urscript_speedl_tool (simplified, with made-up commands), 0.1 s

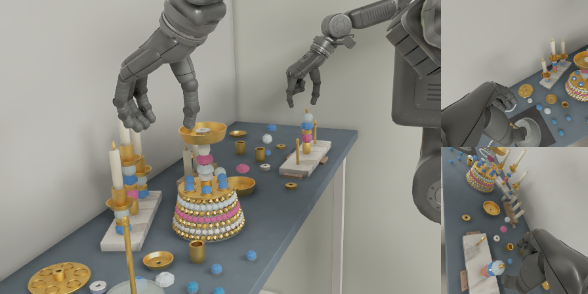R 211 346 1394, -1 100 5, -95 0 -31, 33, tips 15 14 125, 15 81 126, 7 44 68, -10 42 59, -21 40 54. L -81 181 678, 8 98 18, 91 1 -41, 47, tips 15 -16 124, 21 -78 126, 4 -78 125, -12 -78 122, -27 -80 109. Base. Camera 518, -2 32 95, 100 5 0

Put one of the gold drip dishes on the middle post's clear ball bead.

right: speedl(in_tool([-0.070, 0.110, -0.017, 0.02, 0.10, 0.65]), a=5)
right: rq_move(116)
right: set_thumb([0.000, -0.015, 0.001])
right: set_index([0.000, 0.015, 0.001])
right: set_middle([0.000, -0.003, 0.018])
right: set_ring([0.000, 0.003, 0.021])
right: set_little([0.000, 0.000, 0.000])
left: speedl(in_tool([0.002, -0.003, 0.001, 0.00, 0.00, 0.00]), a=5)
left: rq_move(128)
left: set_thumb([0.000, 0.000, 0.000])
left: set_index([0.000, 0.000, 0.000])
left: set_middle([0.000, 0.000, 0.000])
left: set_ring([0.000, 0.000, 0.000])
left: set_little([0.000, 0.000, 0.000])
set_base([0.000, 0.000, 0.00])
